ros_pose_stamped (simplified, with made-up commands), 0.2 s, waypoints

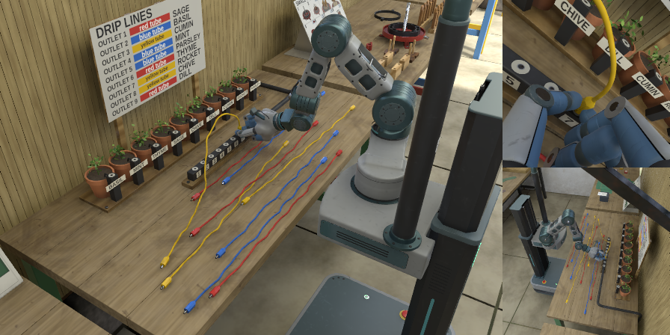R 597 -119 59, 88 1 -47, -2 -100 -6, 3, tips 0 -20 158, -18 0 123, 0 2 150, 22 0 95. Base. Camera -228 1054 916, 46 -68 -58, -83 -55 -1
pose: {position: {x: 0.5972, y: -0.1191, z: 0.0593}, orientation: {x: -0.856, y: 0.024, z: -0.516, w: 0.022}}
gripper: {position: 0.0034}
thumb: {thumb_x: 0.0000, thumb_y: -0.0200, thumb_z: 0.1577}
index: {index_x: -0.0176, index_y: 0.0000, index_z: 0.1234}
middle: {middle_x: 0.0000, middle_y: 0.0024, middle_z: 0.1495}
ring: {ring_x: 0.0224, ring_y: 0.0000, ring_z: 0.0947}
base: {forward: 0.0000, left: 0.0000, turn_left: 0.000}

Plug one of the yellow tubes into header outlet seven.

pose: {position: {x: 0.5971, y: -0.1182, z: 0.0528}, orientation: {x: -0.852, y: 0.018, z: -0.523, w: 0.013}}
gripper: {position: 0.0000}
thumb: {thumb_x: 0.0000, thumb_y: -0.0050, thumb_z: 0.1505}
index: {index_x: -0.0238, index_y: 0.0000, index_z: 0.1136}
middle: {middle_x: 0.0000, middle_y: -0.0133, middle_z: 0.1378}
ring: {ring_x: 0.0236, ring_y: 0.0000, ring_z: 0.0984}
